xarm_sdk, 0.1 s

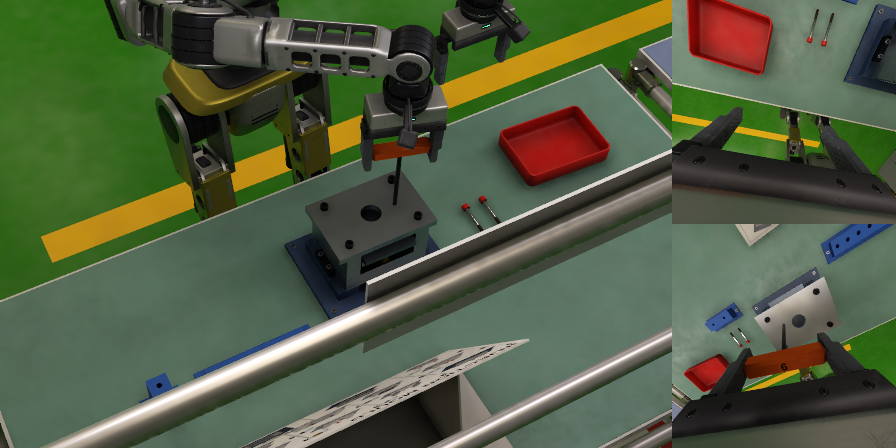R 513 -32 1193, 0 -1 -100, -38 -92 1, 90. L 371 224 1132, 0 0 -100, -11 -99 0, 110. Base. Camera 1295 -699 2374, -49 35 -80, 56 83 2
right.set_servo_cartesian([513.1, -31.6, 1193.2, 179.6, -0.1, -22.5])
right.set_gripper_position(692)
left.set_servo_cartesian([370.9, 223.7, 1131.5, 179.9, 0.0, -6.1])
left.set_gripper_position(848)
base.move(0.0, 0.0, 0.0)

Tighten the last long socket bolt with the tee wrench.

right.set_servo_cartesian([484.2, -61.6, 1193.8, 179.8, 0.2, -0.7])
right.set_gripper_position(614)
left.set_servo_cartesian([370.6, 223.7, 1131.3, 180.0, 0.0, -6.1])
left.set_gripper_position(850)
